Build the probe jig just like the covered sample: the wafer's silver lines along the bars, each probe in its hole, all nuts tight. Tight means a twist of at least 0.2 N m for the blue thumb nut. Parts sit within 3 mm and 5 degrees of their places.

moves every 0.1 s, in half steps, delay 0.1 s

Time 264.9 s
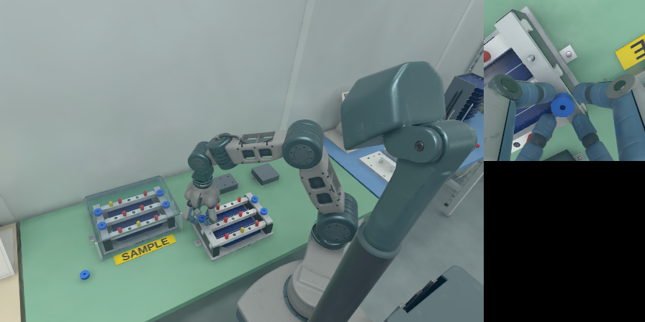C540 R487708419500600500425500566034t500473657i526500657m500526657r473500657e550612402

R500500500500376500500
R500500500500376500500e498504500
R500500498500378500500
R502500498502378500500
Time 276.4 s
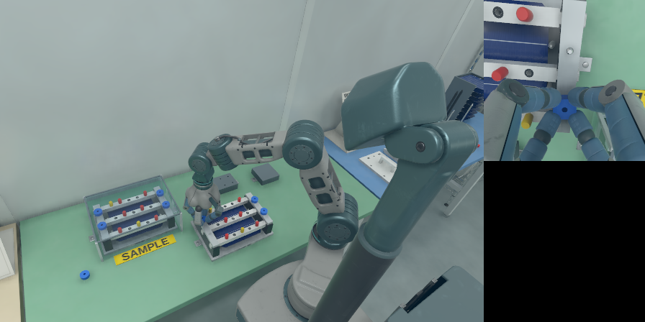C540 R487708419500600500404500528019t500482656i519500658m500519657r481500657e550612402

R496498502502624500500
R496498502500624502500
R498498502500622502500e502506500
R498498502500622500500
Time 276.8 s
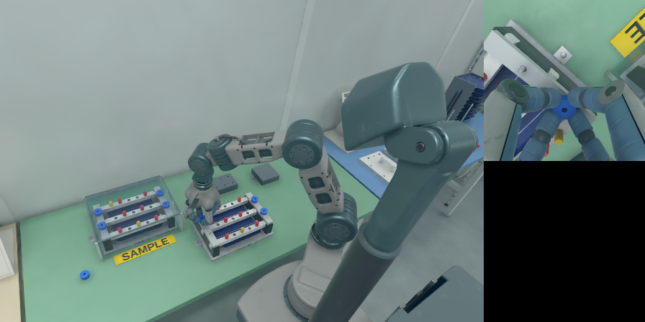C540 R487708418500600500462500592019t500482656i518500658m500519657r481500657e550612402

R498498502500624500500
R498498502500624500500
R498498502500624500500
R498498502500624500500e504506500
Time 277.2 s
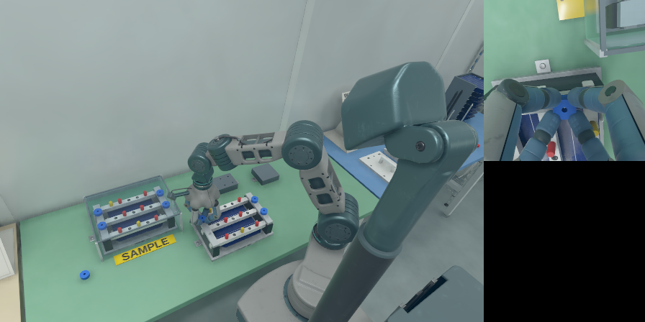C540 R487708419501600500548500588019t500482656i518500657m500519657r481500657e550612402

R498498502500624502500
R500498502500624502500
R498498502500616500500
R498498502500574500500
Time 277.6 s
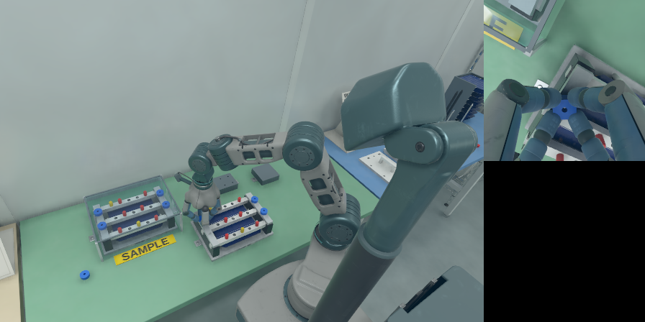C540 R487708419500600500599500517019t500482656i518500657m500520657r481500657e550613402

Ri468501479m501468480r530501480
hold
R500498500500500500500
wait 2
Rt500510496i482501491m501483492r516501492
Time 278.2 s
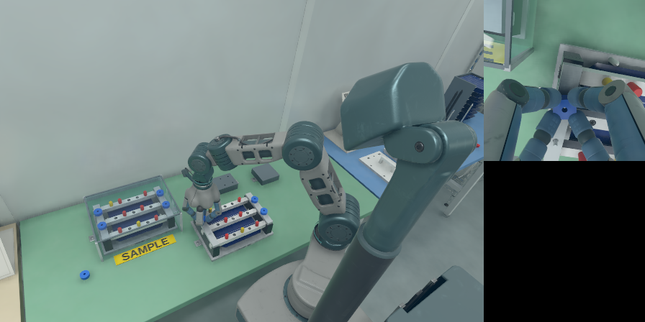C540 R487709419500600500600500495019t500482656i519500657m500520657r481500657e550613402

R498498500500490500500t500501500i499500500m500501500r499500500
R500498502500450500500t500498500i502500500m500502500r498500500
R500498502500404502500t500496500i504500500m500504500r496500500
R500498500500382500500t500494499i507500499m500505499r495500499e504500498
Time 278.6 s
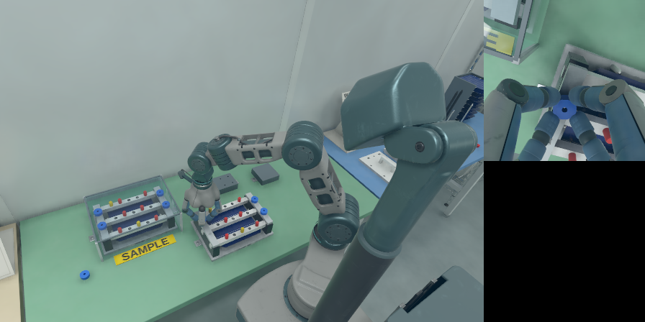C540 R487708419500600500596500529025t500479657i521500658m500523658r477500658e550612402

R500500500500378500500t500494500r495500499
R502500500500376500500r496500500
R500500500500376500500i501500500m500501500r499500501
R500500500500376500500t500500501
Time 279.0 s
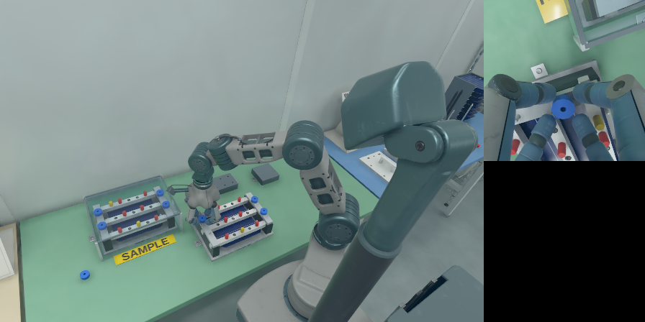C540 R487708419500600500547500588034t500474657i527500657m500527657r473500657e550612402

R500500500500376498500e498502500
R500500500500376498500
R500500500500378500500
R500500500500378500500
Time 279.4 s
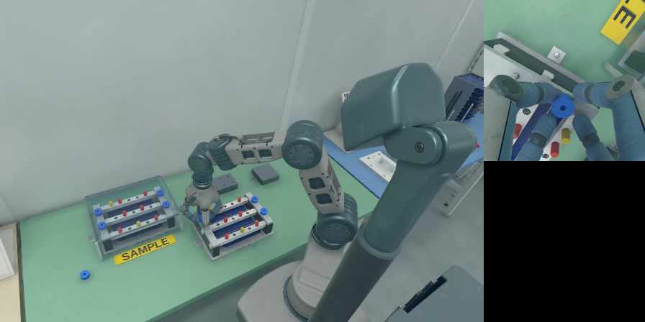C540 R487708419500600500460500592034t500474658i526500657m500527657r473500658e550612402

R502500500500376500500
R500500500500376500500
R500500500500378500500e498504500
R500500500500378500500
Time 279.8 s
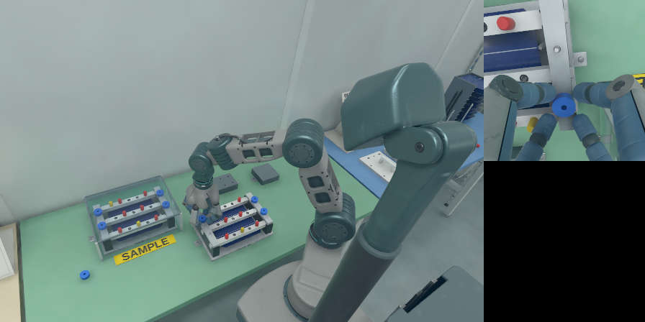C540 R487708419500600500403500526034t500474658i526500657m500527657r473500658e550611402

R500500500500376500500
R500500500502376500500
R498500500502378500500
R500498500500378500500
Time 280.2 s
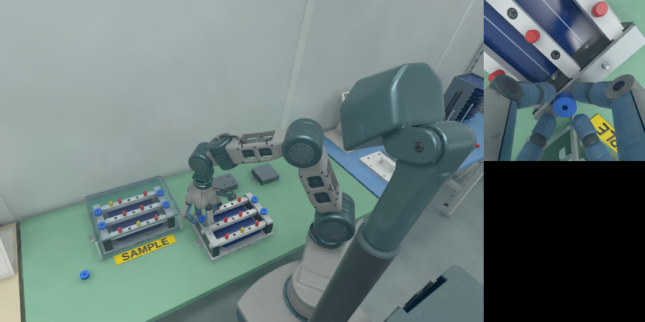C540 R487708419500600500420500440034t500474658i526500657m500527657r473500658e550611402

R500500500500376500500e500502500
R500502500500376500500
R502502498502378500500
R500502500500378500500
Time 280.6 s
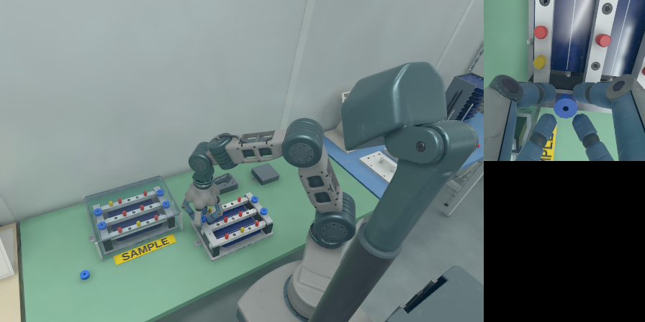C540 R487708419500600500496500400034t500474658i526500657m500527657r473500658e550611403

R500500500500376500500
R500500500500376500500e504506498
R500500500500386500500
R502500500500426500500
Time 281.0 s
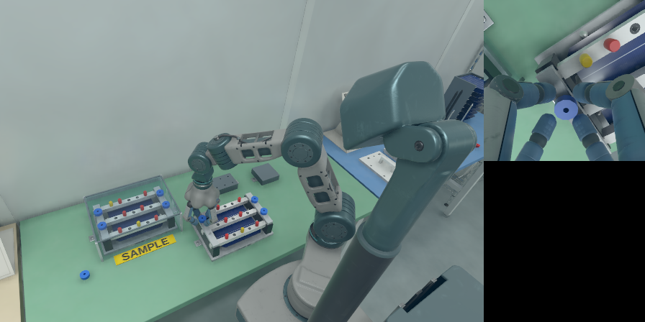C540 R487709419500600500576500434034t500474658i526500657m500527657r473500658e549611403

R500500500
hold
hold
Rt500505500i495500500m500489500r506500500
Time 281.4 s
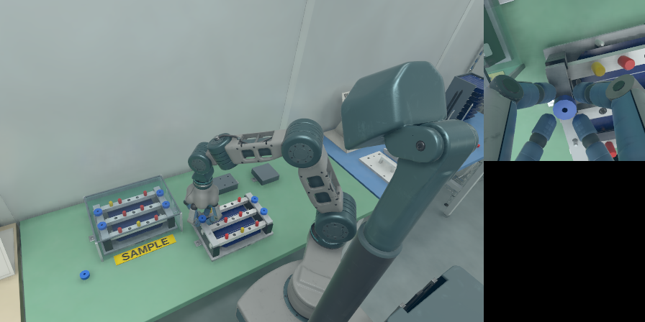C540 R487708419500600500588500453034t500474658i526500657m500527657r473500658e549611403

hold
Rt500506500i495500500m500495500r506500500
Rt500506500i495500500m500501499r506500500
Rt500501500i495500500r501500500
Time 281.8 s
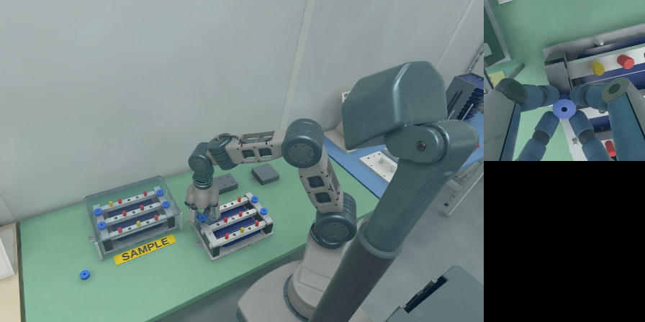C540 R487708419500600500588500452024t500480658i521500658m500522658r479500658e549611403

Rt500504498i494500498m500490497r507500497
Rt500511494i483500491m500478490r519500490
Rt500515492i478500487m500473487r524500486
R498500500500524502500t500515492
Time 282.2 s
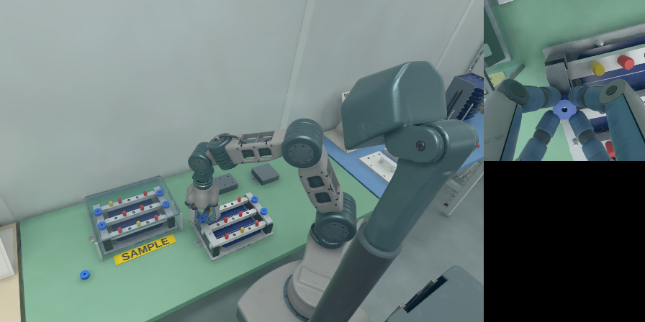C540 R487708419500600500588499452020t500481657i519500657m500520658r480500658e549611403

R498500500500568502500r523500487
R498498500500602500500t500515492i477500487m500474485r525500486
R498498500500614500500t500517490i474500484m500471482r528500483
R498498500500616500500t500519489i471500481m500468480r530500481
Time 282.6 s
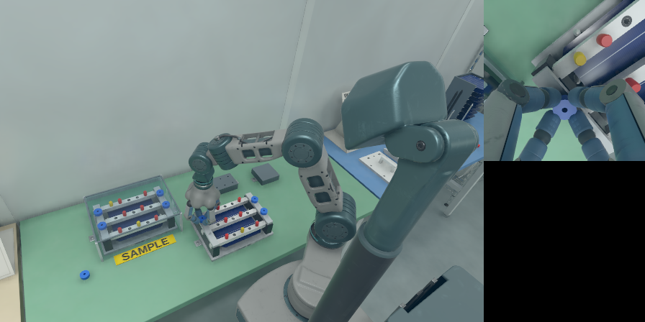C540 R487709419500600500543500410019t500482657i519500657m500520658r481500657e549611403

R498498500500616500500t500520489i470500480m500467479r531500480
R498498500500616500500e504506498
R498498500502614500500
R498498500502614500500
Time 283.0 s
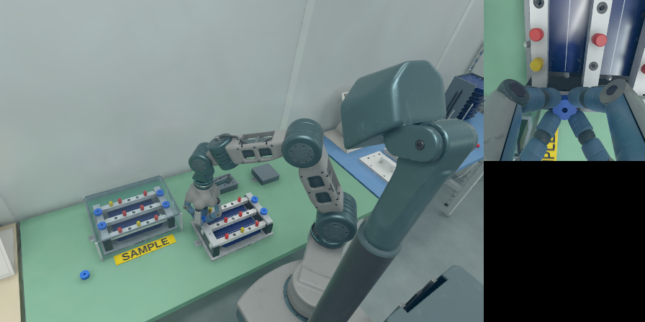C540 R487709419500600500471500404019t500482657i519500657m500520657r481500657e550611403

R496498500500616500500
R496498500500616502500
R496498500500614502500
R496498502500614500500
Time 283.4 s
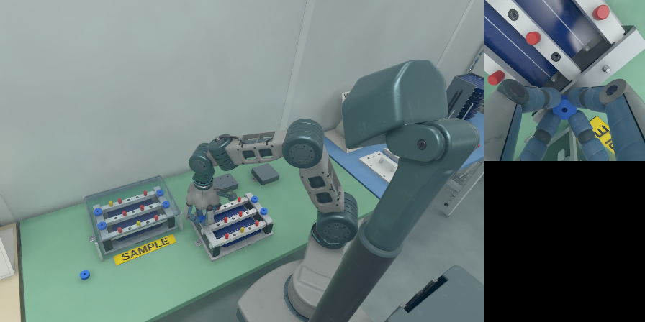C540 R487709419500600500406500467019t500482657i519500657m500520657r481500657e550611402

R496498502500616500500e500506500
R496498502500616500500
R496498502500616500500
R496498502500616500500
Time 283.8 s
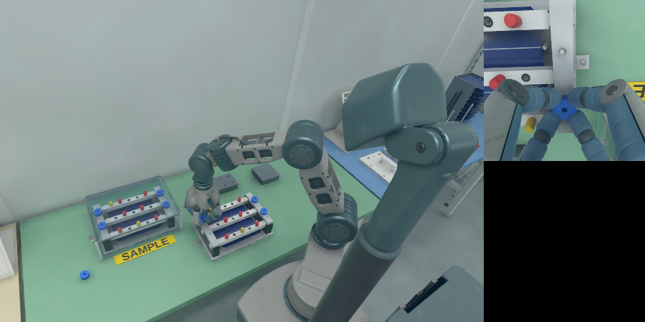C540 R487709418500600500408500538019t500482657i519500657m500519657r481500657e550612402

R498498502500616500500
R498498502500616502500e502504500
R498498502500616502500
R498498502500616500500
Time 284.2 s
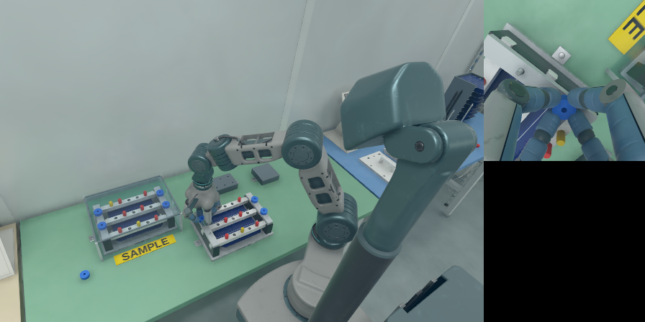C540 R487709418500600500476500597018t500482657i518500656m500519657r481500657e550612402

R498498502500616500500
R498498502500618500500e504504500
R500498502500618502500
R500498502500618500500
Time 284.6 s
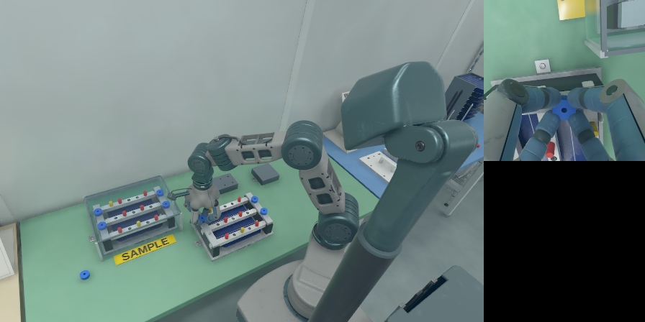C540 R487709419501600500547500588018t500482657i518500656m500519657r481500657e550612402

R500498502500620500500
R498498502500620500500
R500498502500618500500e504504500
R500498502500592500500
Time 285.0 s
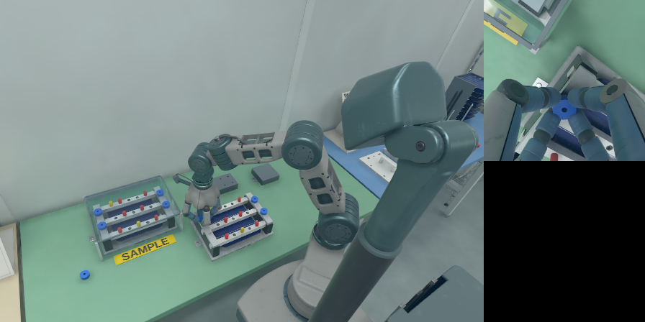C540 R487709419500600499597500526020t500482657i518500656m500521658r479500658e550612402

R501498496500548500500t500518490i474501483m499466479r535501478
Ri476501485m499467479r536501478
Ri476501484m499466478r537501476
Ri475501484m498466478r536501477
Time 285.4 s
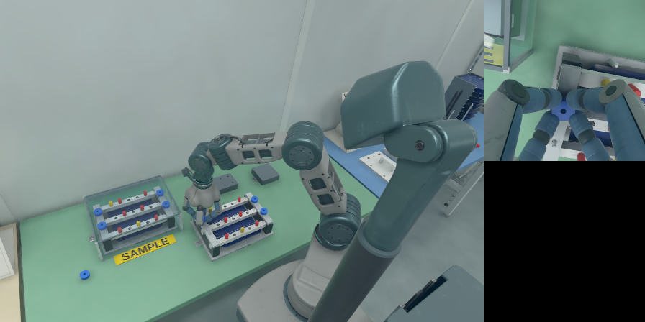C540 R487709419500600500600500494019t500483656i517500656m500520658r479500658e550613402

Rt500514493i480501489m499473485r528501484
Rt500505498i493500497m499490496r510500496
R500498498500492500500t500499500i501500500m500501500r499500500
R500498498500450500500t500497500i503500500m500503500r497500500
R501498496500404500500t500495499i504500499m500505499r495500499
R502500498500382500500t500493500i507500500m500505499r495500499
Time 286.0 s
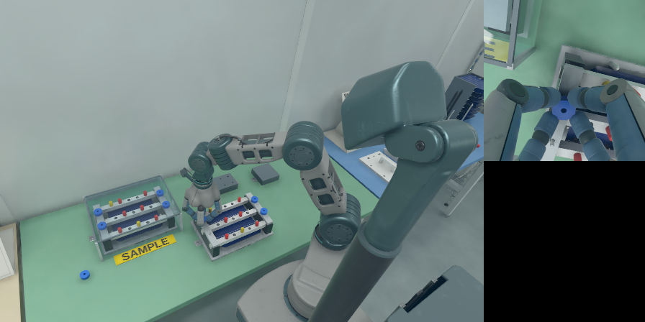C540 R487708419500600500600500508024t500480657i519500656m500523659r477500659e550613402

R500500498500376500500t500494500i507500500m500503499r497500499e502504498
R500500500500376500500t500497501i505500501r499500500
R502500500500378500500i502500501r501500500
R500500500500378500500i500500501
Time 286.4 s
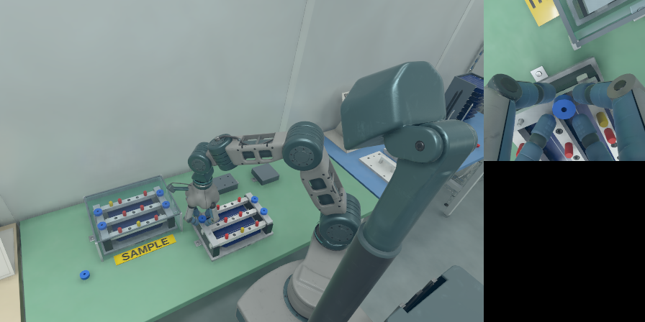C540 R487708419500600500547500588034t500473657i527500656m500527657r473500658e550612402

R498500500500376500500
R500500500500376500500
R500500502500378500500
R500500500500378500500e498502500
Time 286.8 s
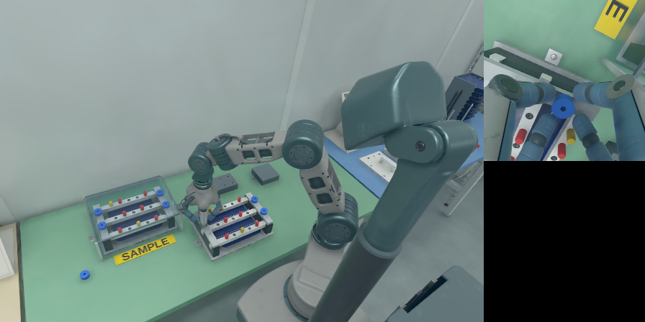C540 R487708419500600500471500596034t500474657i527500657m500527657r474500658e550612402

R500500500500376500500
R502500500500376500500
R500498500502376500500
R500500500502378500500
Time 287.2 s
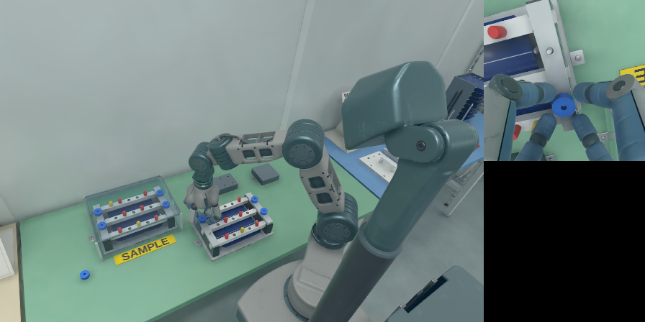C540 R487708419500600500407500537034t500474657i527500657m500527657r474500658e550611402

R500500500500378500500e500504500
R500500500500376500500
R500500500500376500500
R500500500502378500500
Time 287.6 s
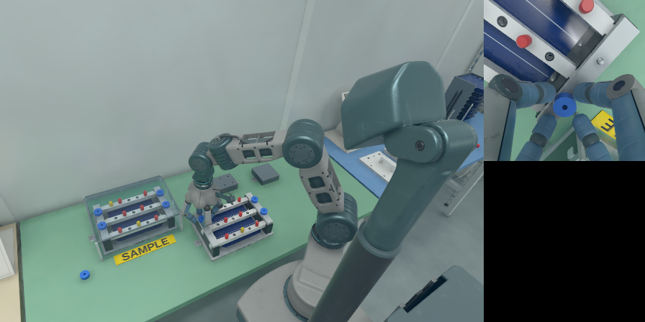C540 R487708419499600500413499450034t500474657i527500657m500527657r474500658e550611402

R500500500502378500500
R500500498500376500500
R500502500500376500500e500506500
R500502500500378500500
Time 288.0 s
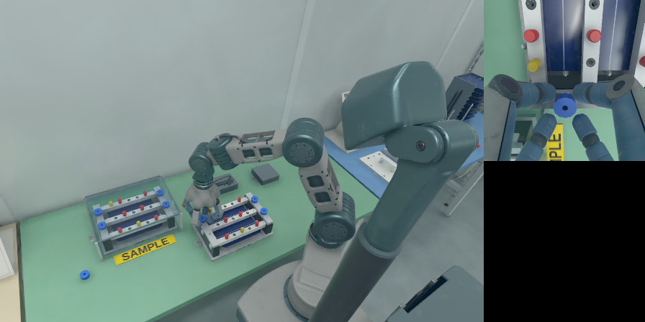C540 R487708419500600500485500401034t500474657i527500657m500527657r474500658e550610403

R502500500500378500500
R500500500500376500500
R498500500500384500500
R500498500500426502500
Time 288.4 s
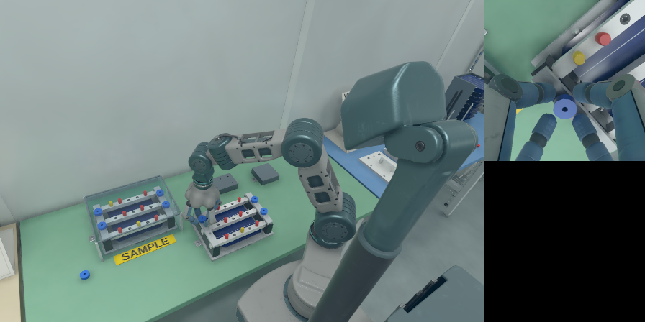C540 R487709419500600499568499426034t500474657i527500657m500527657r474500658e549611403

hold
R500500500500496500500
hold
hold
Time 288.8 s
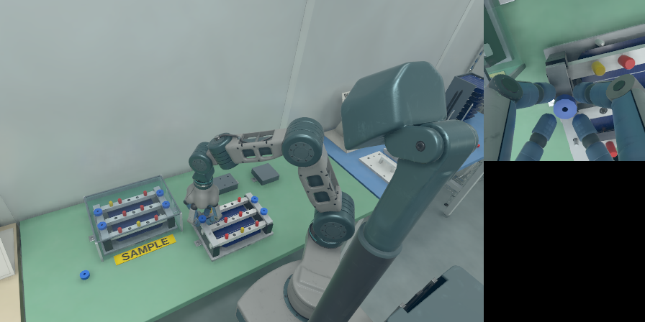C540 R487708419500600499588500452034t500474657i527500657m500527657r474500658e549611403

Rt500510500i490500500m500490500r505500500
hold
Rt500505500i495500500m500495500r505500500
Rt500500499i500500499m500501500r505500500
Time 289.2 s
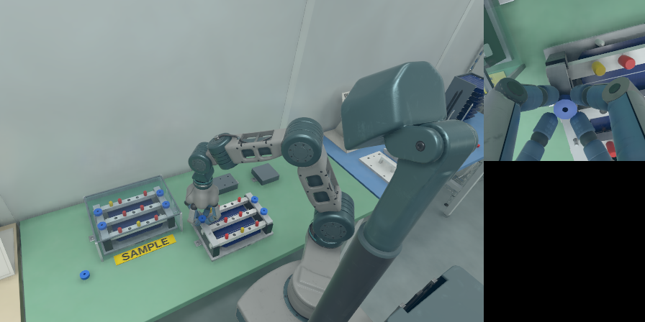C540 R487708419500600499588500452023t500480658i521500658m500522659r477500658e549611403

Rt500503498i496500498m500496498r502500499
Rt500511496i484500493m500483493r513500494
Rt500517492i475500487m500474487r521500488
Rt500517492i475500487m500474486r522500488
R500500498502526500500t500517491i474500486m500472485r523500487
R502500498502570500500t500518490i472500484m500469482r526500485
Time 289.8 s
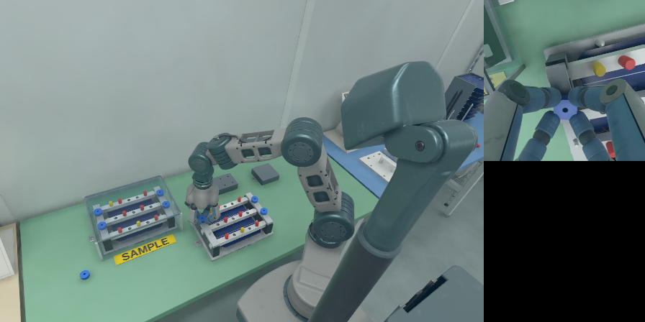C540 R487709419500600499587500451021t500482657i519500657m500522658r480500657e549611403

R502500498500602500500t500520488i469500480m500466479r529500482e506504497
R500500498500614500500t500520488i468500479m500466478r530500481
R500498500500616500500m500467479r528500482
R500498500500618500500
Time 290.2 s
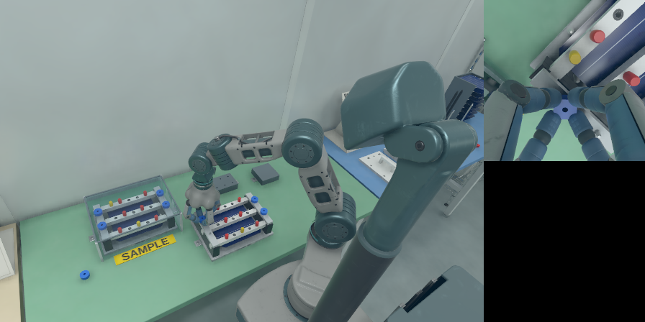C540 R487709419500600500534500406019t500482657i519500657m500520658r481500657e549611402

R500500498500620500500
R498500496500618502500t500519490i467500479m501464477
R498500498500618502500m501467478e504506498
R498500500500618500500
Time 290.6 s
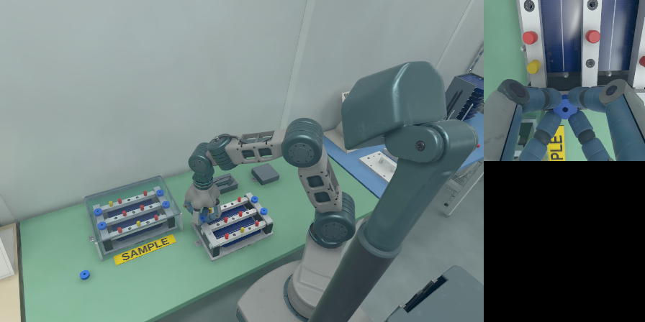C540 R487709419500600500462500407019t500482656i519500657m500520658r481500656e549611402

R498500496500618500500
R494500499500618500500m501464477
R496500500500618502500m501467479
R498500500500620502500t500522488m501468480
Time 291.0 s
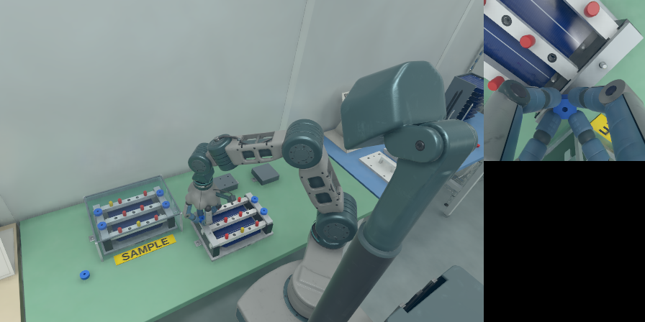C540 R487709419501600500406501466019t500481657i519500658m500520657r481500656e550611402

R496500502500622502500
R499500504500620500500i470500481m501469480r531500481e502508500
R499500504500618500500
R499500504500620502500
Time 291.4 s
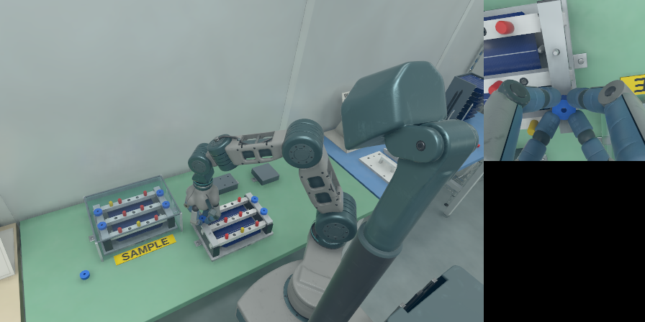C540 R487709418500600500417500556019t500482657i517500657m500519657r477500658e549612402

R503500510500622500500i474500482r534500479
R505500507500620500500t500520488i477500484
R503500506500620500500i474500483r532500480
R505500505500620500500e508506499
